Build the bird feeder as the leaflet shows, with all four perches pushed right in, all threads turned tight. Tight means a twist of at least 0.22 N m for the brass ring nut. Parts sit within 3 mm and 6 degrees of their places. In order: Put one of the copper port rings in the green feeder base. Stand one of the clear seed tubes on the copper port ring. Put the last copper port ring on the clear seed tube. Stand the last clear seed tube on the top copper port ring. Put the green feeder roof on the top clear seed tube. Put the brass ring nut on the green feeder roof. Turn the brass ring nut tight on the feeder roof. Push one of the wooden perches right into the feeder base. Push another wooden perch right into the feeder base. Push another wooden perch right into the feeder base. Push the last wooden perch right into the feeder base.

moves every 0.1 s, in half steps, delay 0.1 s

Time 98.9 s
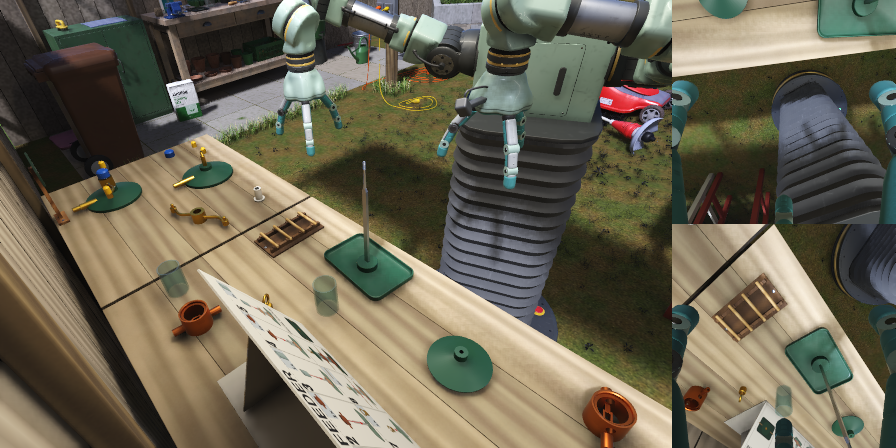C538 R478601465500600500590500457142t500418647i571541647m429541647e484540535 L562590406500600500409500542142t500582647i571459647m429459647e630545392

R504496502 L504498502
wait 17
L508496498
L530492480500492500500
L558488459500484500500
L587498437500476500500
L603514423500472502500
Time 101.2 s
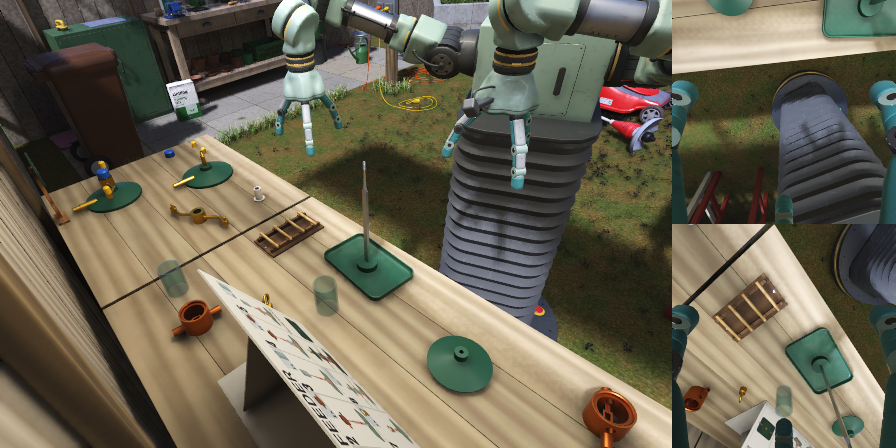C538 R477601465500600500590500457142t500418647i571541647m429541647e484541535 L565590403501600500408501539142t500582647i571459647m429459647e634544390

L609528419500470500500
L609538417500468500500
L609542419500470500500e604542473
L607544419500470500500e604544479
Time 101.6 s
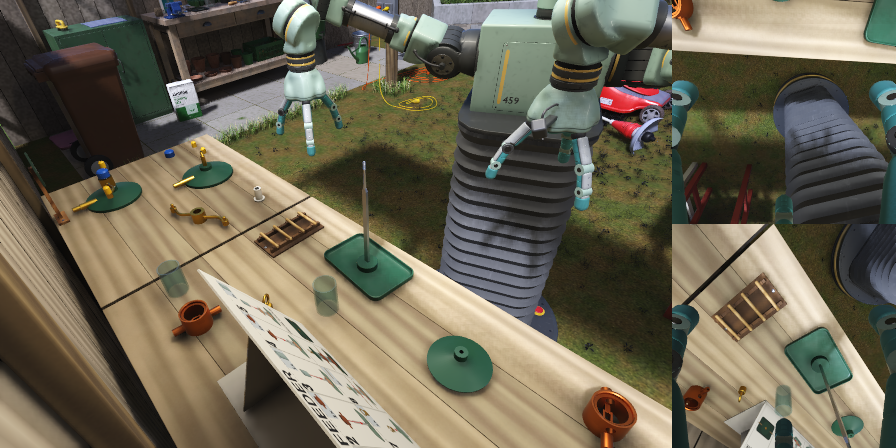C538 R478601465500600500591500457142t500418647i571541647m429541647e484541535 L583594390500600500403500523142t500582647i571459647m429459647e652548384

L609546421500470500500e598546485
R502498502 L609546421500470500500
L609548421500470500500
L607548421498470500500
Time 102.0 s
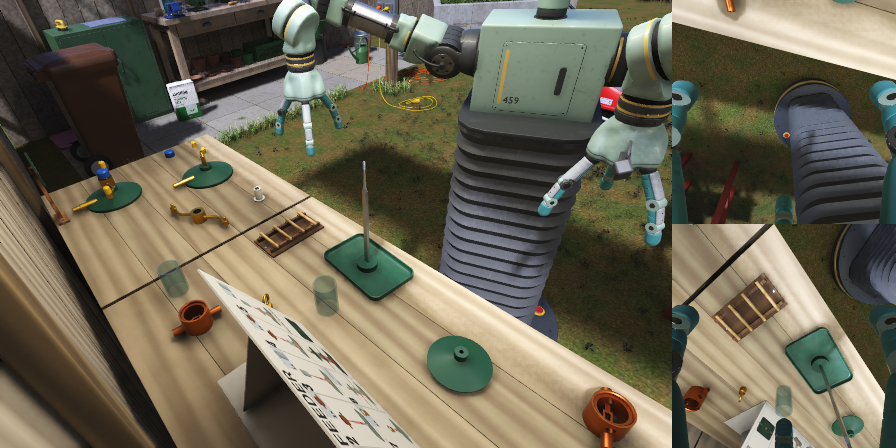C538 R478601465500600500590500457142t500418647i571541647m429541647e484541536 L600602376500600501400500505142t500582647i571459647m429459647e670555382

L607550421498470498500
L607550421498470498500
L605550421500470500500
L607552421500470500500
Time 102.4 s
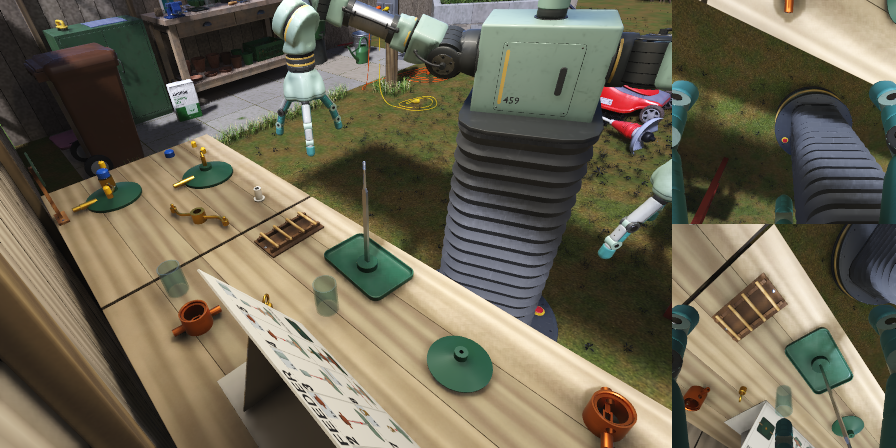C538 R478601465500600500590500457142t500418647i571541647m429541647e484541536 L618610362500600500401500487142t500582647i571459647m429459647e685561383

L605552421500470500500
L607552421498470500500
L605552421498470500500
L603550423498470500500
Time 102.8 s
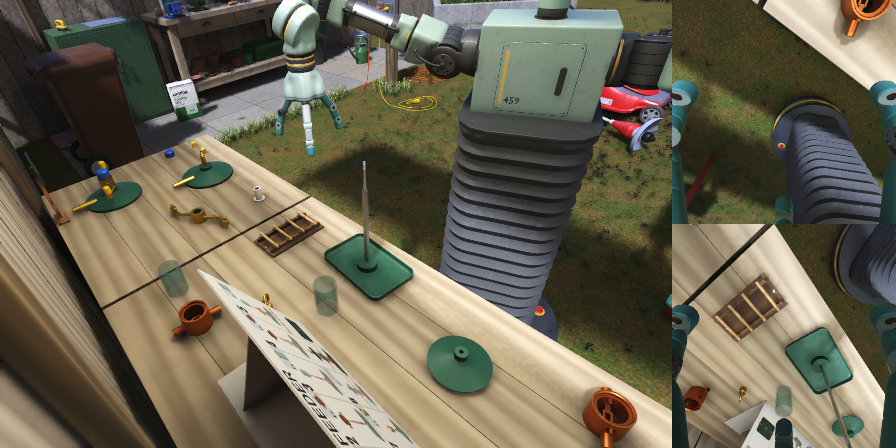C538 R478601465500600500590500457142t500418647i571541647m429541647e484541536 L635619349500600500405500470142t500582647i571459647m429459647e696566385

L593544433500474500500
L579536445500478500500
L550522465498486500500
hold
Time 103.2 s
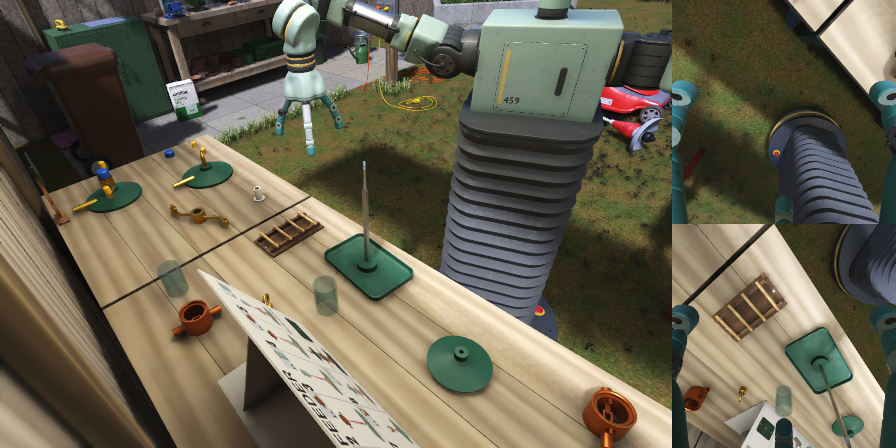C538 R478601465500600500590500457142t500418647i571541647m429541647e484541536 L651628337500600501411500455142t500582647i571459647m429459647e702571387

hold
hold
hold
hold
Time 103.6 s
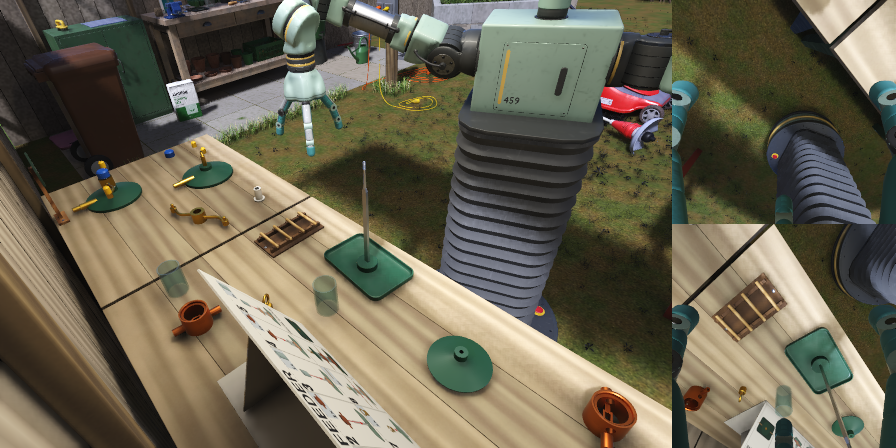C538 R478601465500600500590500457142t500418647i571541647m429541647e484541536 L654629334500600500412500452142t500582647i571459647m429459647e702571387

L502496502
L502494504
hold
hold
hold
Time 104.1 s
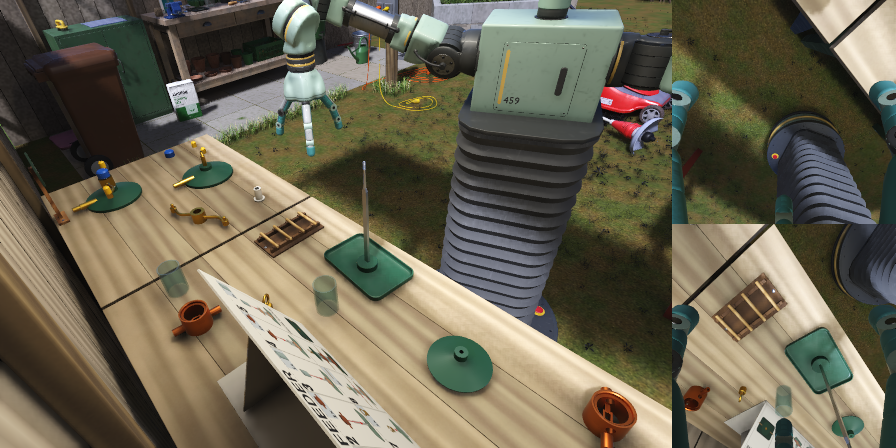C538 R478601465500600500590500457142t500418647i571541647m429541647e484541535 L654629335500600499412500452142t500582647i571459647m429459647e703571387

hold
B504494499
B511483497
B519470495
B526460494
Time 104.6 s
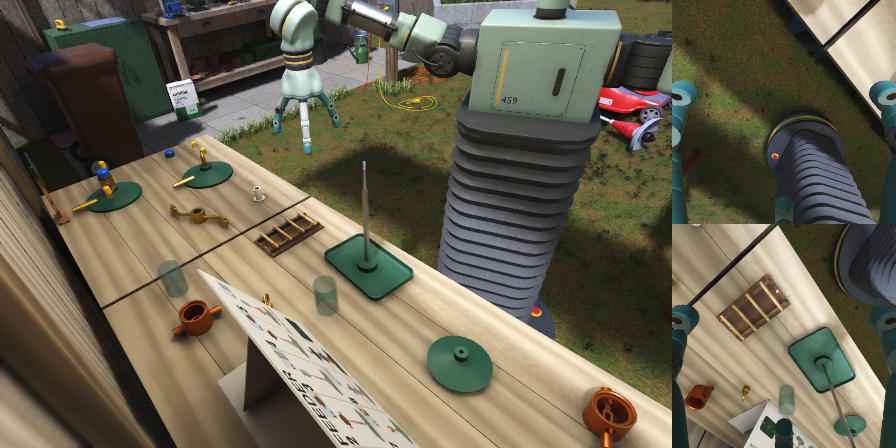C538 R474600465499600500590501457142t500418647i571541647m429541647e481541535 L651629334499600499412499453142t500582647i571459647m429459647e699571387

B531453493
B533449492
B533449492
B531452493
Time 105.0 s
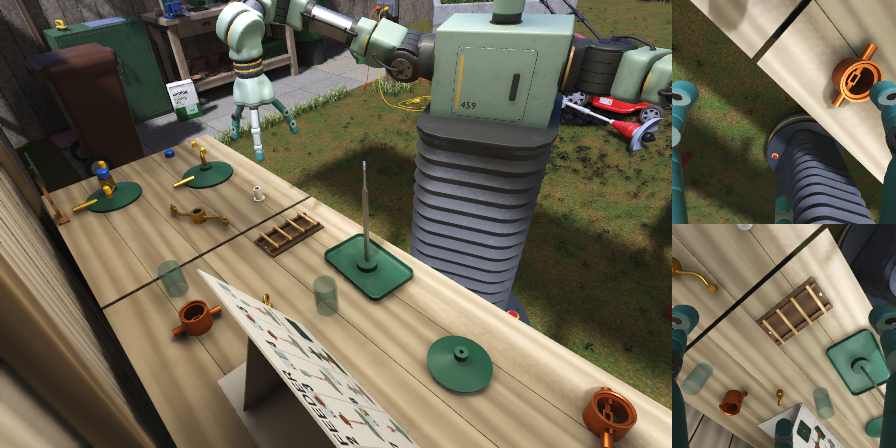C538 R446602465501600500589500455142t500418647i571541647m429541647e459541535 L620629330500600500411500455142t500582647i571459647m429459647e673571382

B527458493
B522467494
B515478496
hold
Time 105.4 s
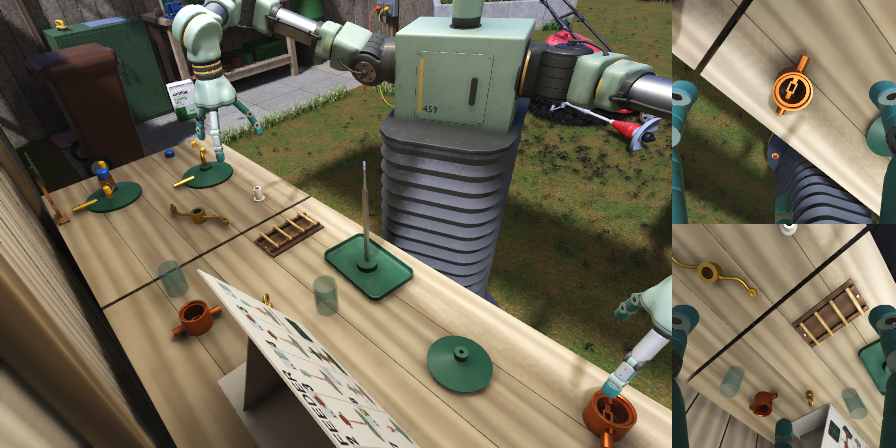C538 R426602466501600500588499453142t500418647i571541647m429541647e439541536 L597628327500600499410500456142t500582647i571459647m429459647e651571378

hold
hold
hold
hold
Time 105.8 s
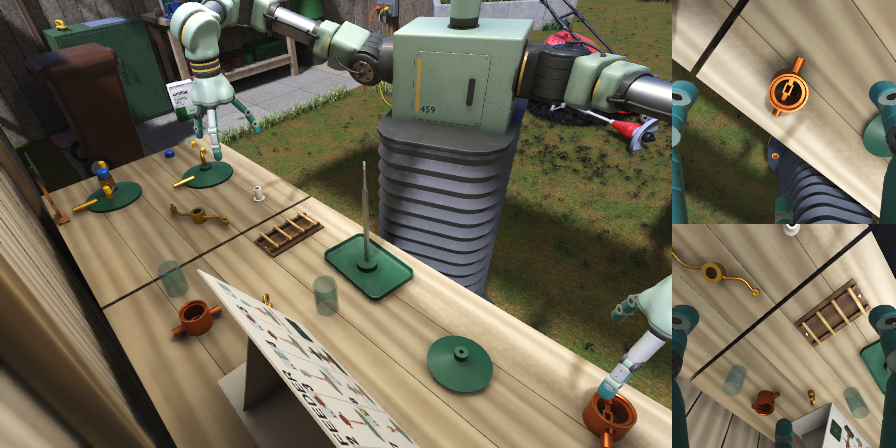C538 R428600466500600500588500453142t500418647i571541647m429541647e436541536 L598629327499600499410499456142t500582647i571459647m429459647e648571378

hold
hold
hold
hold
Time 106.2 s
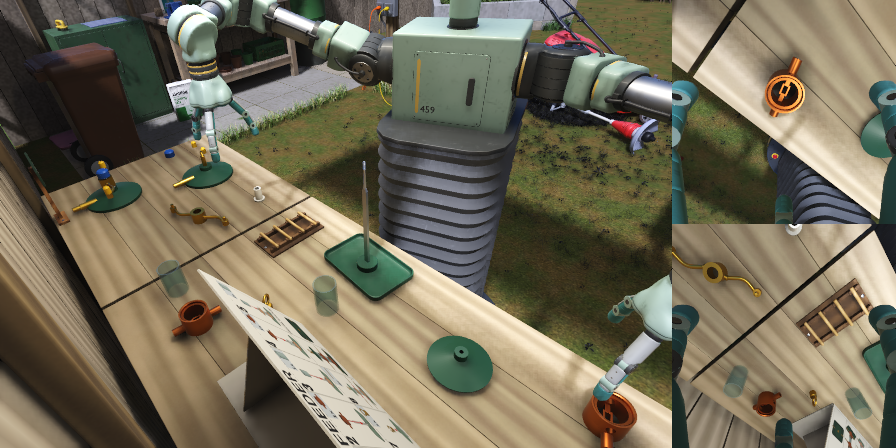C538 R425602465500600500588500453142t500418647i571541647m429541647e436541535 L596629327500600500410500457142t500582647i571459647m429459647e647571377

hold
hold
hold
hold
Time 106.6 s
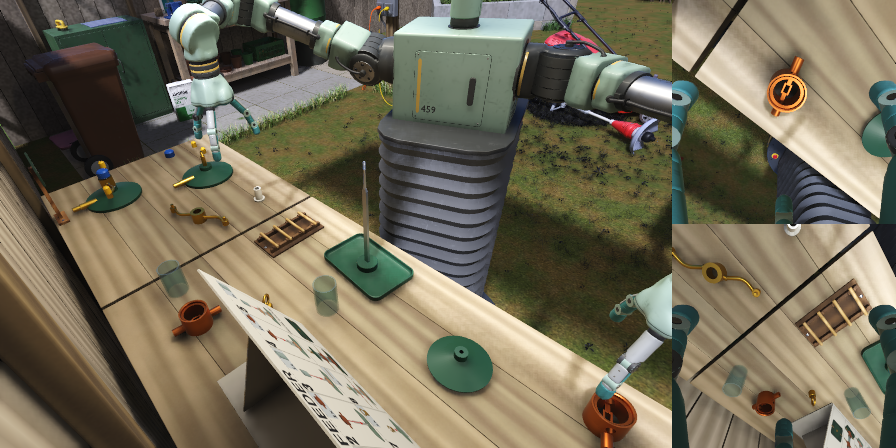C538 R426601465500600500588500453142t500418647i571541647m429541647e436541536 L597628327500600499410499457142t500582647i571459647m429459647e647571377

Rt500507500i494496500m506496500 L498460506502502496500t500492500i493504500m507504500
Rt500512500i490494500m510494500 L498420512504504490500t500488500i489506500m511506500
Rt500511500i490495500m510495500 L494382516506508486500t500489500i490506500m510506500
Rt500509499i491495499m509495499 L494368518506508484500t500492500i491505500m509505500
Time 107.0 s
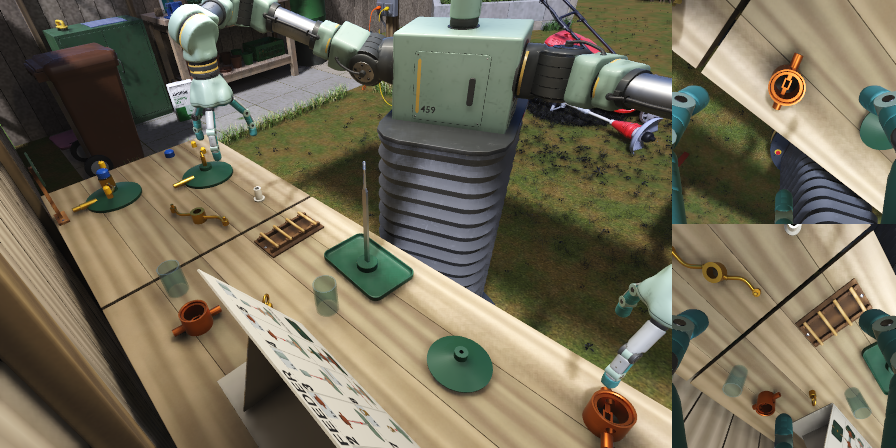C538 R426601465500600500588500453128t500428647i563536647m437536647e436541536 L596621328503600501409503458128t500572647i562464647m438464647e646568377

Rt500506500i491495500m509495500 L490362518506510484500t500494500i490506500m510506500
Rt500505500i491494500m509494500 L488364516508510484500t500495500i490506500m510506500
Rt500505500i490494500m510494500 L484386514508510482500t500494500i491505500m509505500
Rt500507500i490494500m510494500 L482424510506508482500t500493500i490506500m510506500
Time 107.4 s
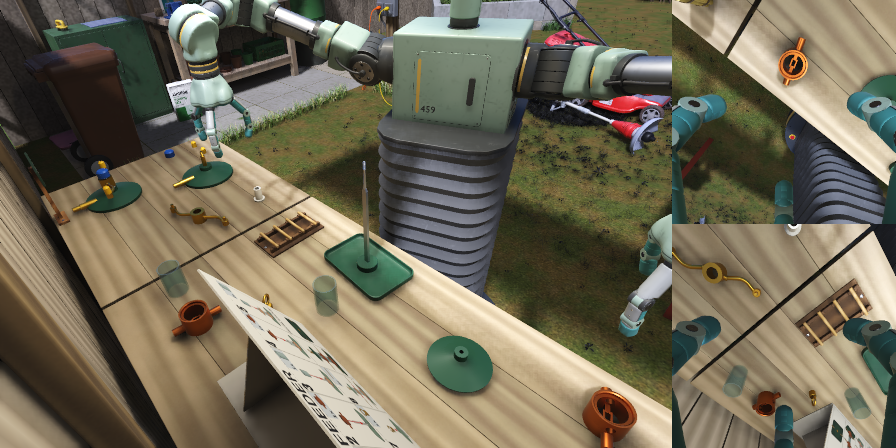C538 R426601465500600500588500453106t500436647i552530647m448530647e436541536 L595599330512599505408513464105t500564647i551471647m449471647e639552377

Rt500508500i490494500m510494500 L486498502506508482500t500492500i491505500m509505500
Rt500508500i490495500m510495500 L492568494506508482500t500492500i496502500m504502500
Rt500508500i496498500m504498500 L498616488506510482500t500491500i497502500m503502500
Rt500508500i496498500m504498500 L502636486506510482500t500496500i499500500m501500500
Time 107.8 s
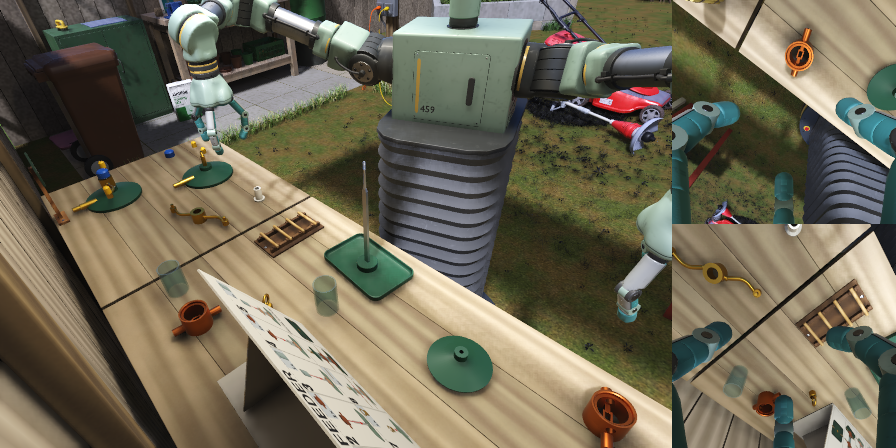C538 R426601466500600500588500453081t500446647i540523647m460523647e436541536 L592599331523597508408524469085t500554647i542475647m458475647e629546377

Rt500508500 L502638488504510484500t500496499i488507498m512507498
Rt500503500i494497499m506497499 L504638488504508484500i499501500m501501500
Rt500513498i481489495m518489495 L504636490504508484500t500491499i492505499m508505499
Rt500502500i498499500m502499500 L504634490504510482500t500498500i505497500m495497500e446588485
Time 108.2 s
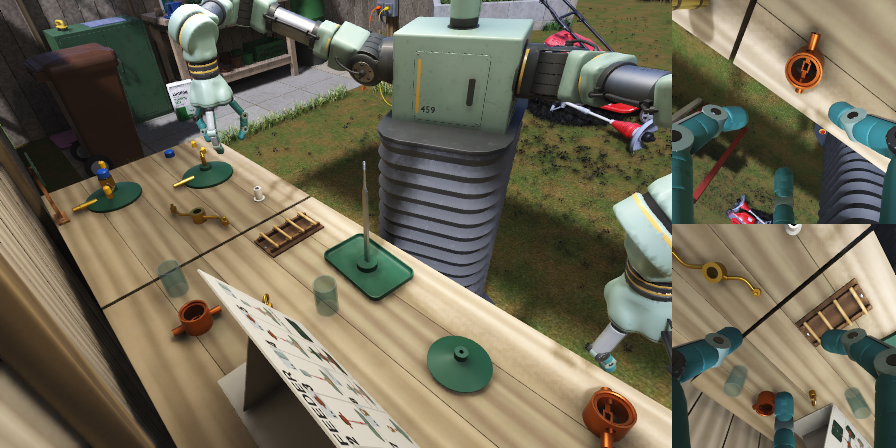C538 R426601465500600500588500453069t500454647i535520646m465520646e436541536 L593623328533594509410534475073t500548646i537479646m463479646e624559373

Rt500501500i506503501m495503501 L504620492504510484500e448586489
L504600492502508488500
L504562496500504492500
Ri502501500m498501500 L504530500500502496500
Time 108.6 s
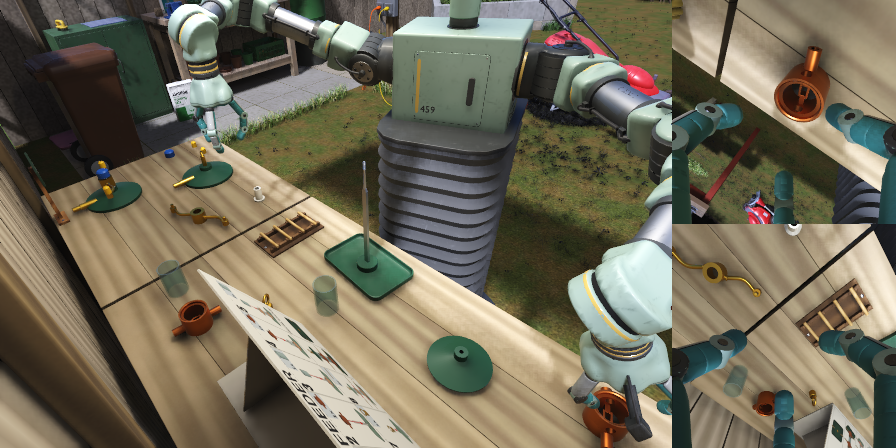C538 R426601465500600500588500453067t500457646i536521646m465521646e436541536 L593643326542590510412543480077t500547646i540477646m460477646e617572371

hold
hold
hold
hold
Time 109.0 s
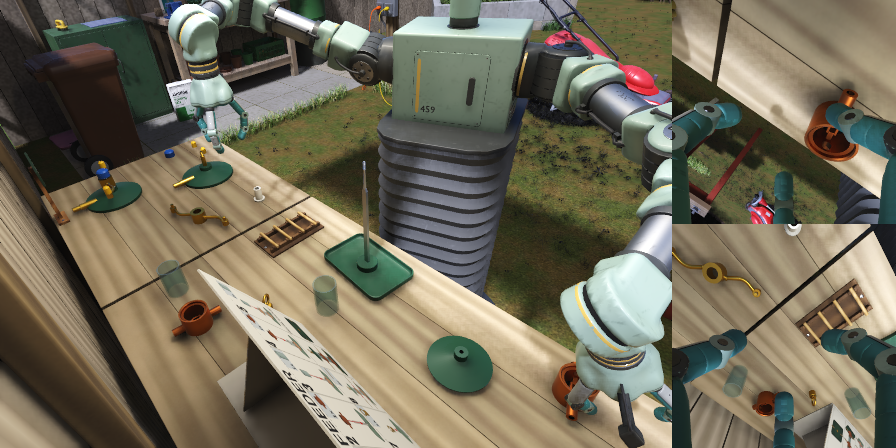C538 R426601465500600500588500453069t500457646i537521646m464521646e436541536 L593645326543590510412544480078t500547646i541476646m459476646e615575371

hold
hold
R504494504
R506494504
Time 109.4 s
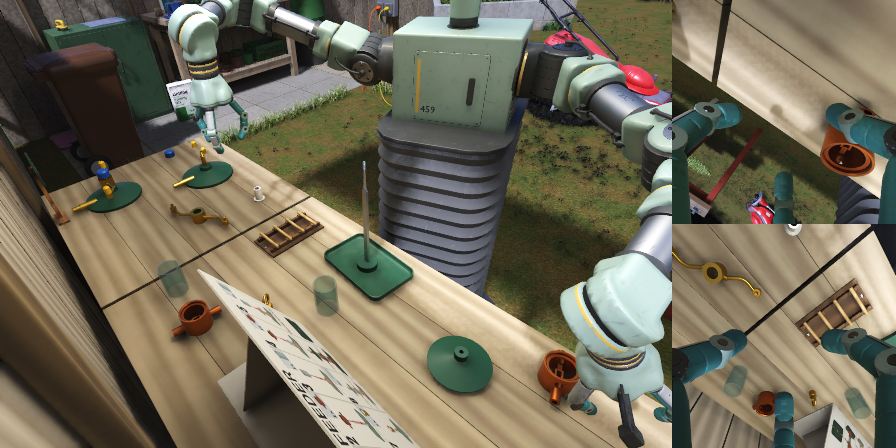C538 R426601465500600500588500453069t500457646i537521646m463521646e436541536 L593645326543590510412544481078t500547646i541476646m459476646e615575371

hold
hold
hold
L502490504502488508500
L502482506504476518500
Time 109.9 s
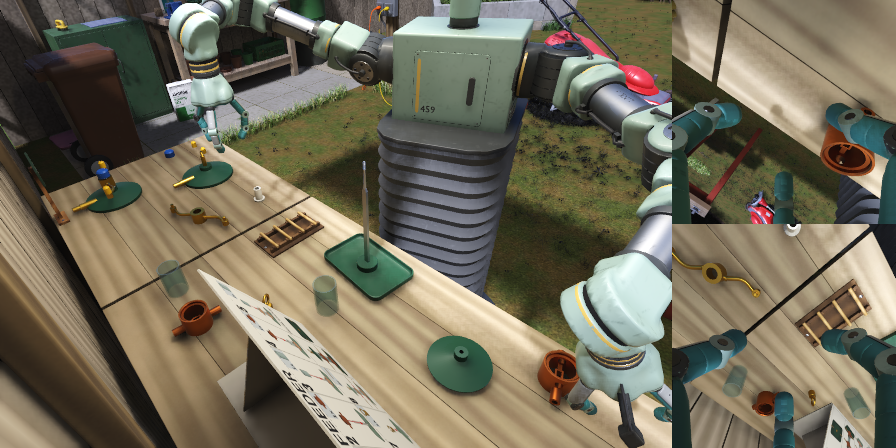C538 R426601466500600500588500453069t500457646i537521646m463521646e436541536 L593645326543590510412544480078t500547646i541476646m459476646e615575371

L502476512506466524500
L500478516506464526500
L498482522506464526500
L498488524504464528500
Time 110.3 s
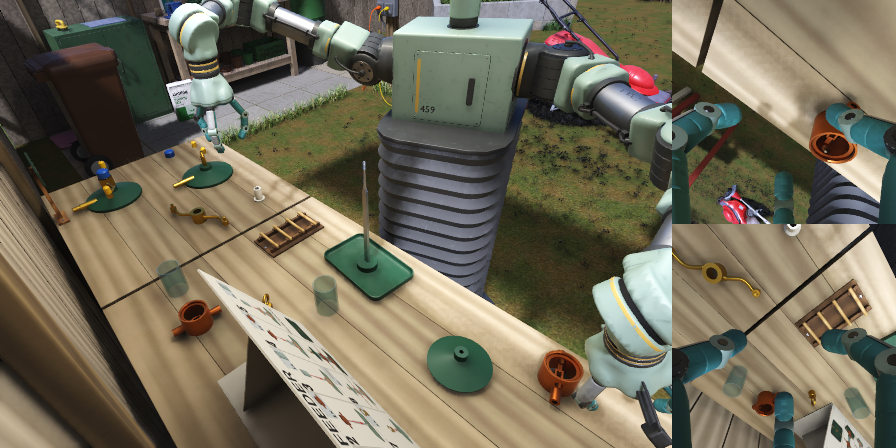C538 R426601466500600500588500453069t500457646i537521646m463521646e436541536 L593642327531594518412535467078t500547646i541476646m459476646e619574371

L498490526502464528500
L498492528500464528500
L496494528500464526500
L496496528498462526500
